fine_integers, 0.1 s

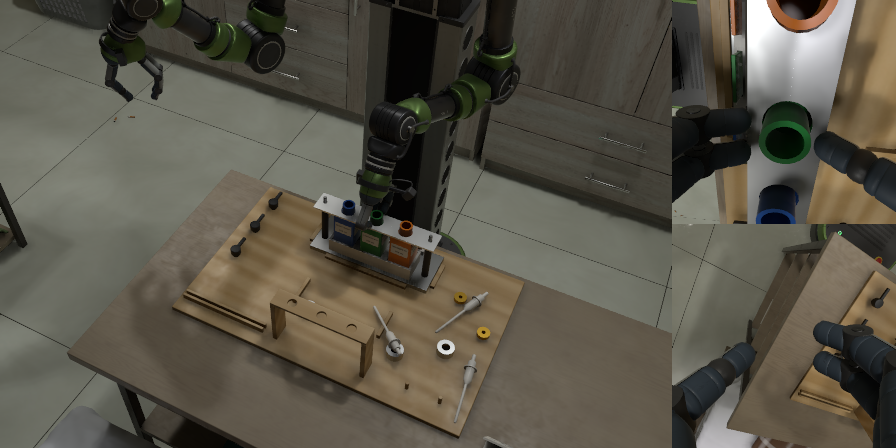R 479 -410 323, -8 12 -99, -56 82 14, 40, tips 0 -29 145, 12 28 147, -12 28 146. L 420 131 137, -4 -1 -100, 100 1 -4, 38, tips 0 27 128, 12 -28 130, -12 -28 131. Base. Camera 1435 557 1298, -61 -31 -73, -46 89 1
47855,-40961,32278,9159,-29537,-2103,3972,0,-2885,14546,1152,2833,14686,-1151,2761,14621,41972,13060,13663,-21928,-22195,645,3785,0,2714,12786,1151,-2789,13034,-1151,-2773,13066,0,0,0

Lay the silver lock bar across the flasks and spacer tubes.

47863,-40953,32280,9159,-29538,-2092,3951,0,-2830,14534,1152,2823,14692,-1151,2706,14611,41981,13052,13695,-21939,-22205,656,2303,0,1814,12386,1151,-2189,12834,-1151,-2173,12866,1,2,-2
